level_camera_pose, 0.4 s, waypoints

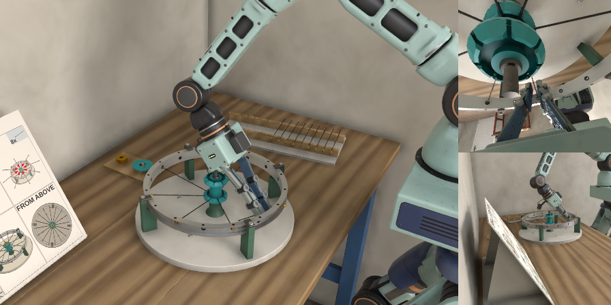R 88 676 906, 53 78 -32, 51 0 86, 13. Base. Camera 752, 2 51 86, 100 -3 0
R522669477553578468551500586013 B500500500

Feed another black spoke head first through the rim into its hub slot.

R522669477553578468551500586000
